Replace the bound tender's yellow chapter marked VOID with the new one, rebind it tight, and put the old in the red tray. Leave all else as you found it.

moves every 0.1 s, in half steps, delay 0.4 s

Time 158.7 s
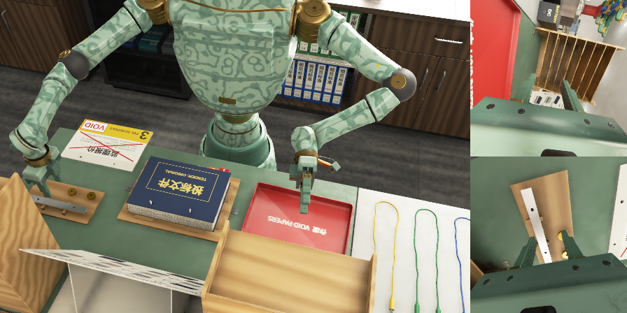C549 R368770453500600500526500597050e382711524 L548751420488519403496402481050e614701488

hold
hold
hold
hold
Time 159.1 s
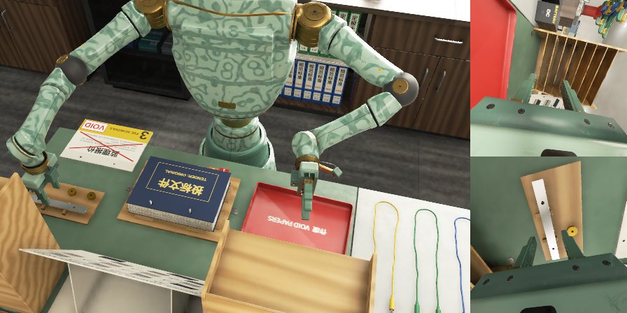C549 R369770448500600500525500597050e382711519 L548751416489519403496402481050e614701484

hold
R499516502500500500495
R498532504500502500490
R500540504
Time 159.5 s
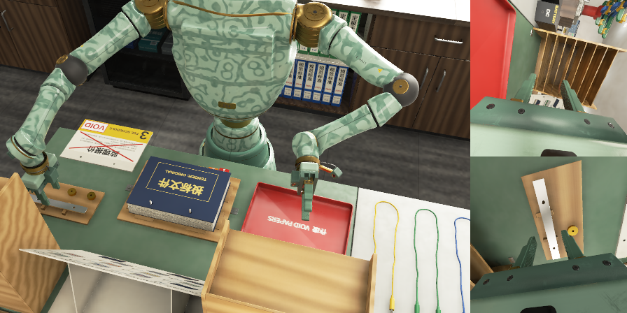C549 R368770448500600500525500597050e382711519 L548750416489519403496402481050e614701484

R500538504
R498532504
R499524502
R500512500
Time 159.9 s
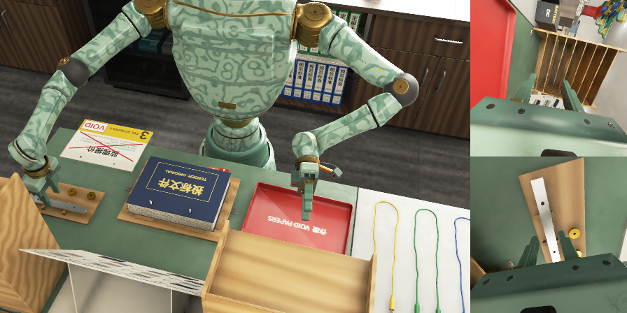C549 R368776448500600500526500597040e383713519 L548750416489519403496402481050e614701484

hold
hold
R501500503498500499460
hold
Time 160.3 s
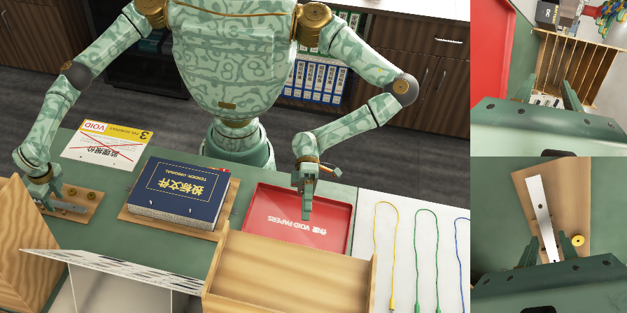C549 R368781449500600500526500597040e385715518 L548750416489519403496402481050e614701484

hold
R500498500
hold
hold
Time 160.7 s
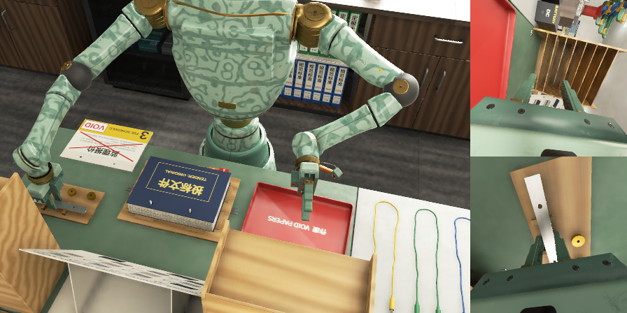C549 R368781449501600500526500597021e384715519 L549750416489519403496402481050e614701484

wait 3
R500498500
hold
hold
R507466499
R519434499
R539422498
R563428497
R582448494
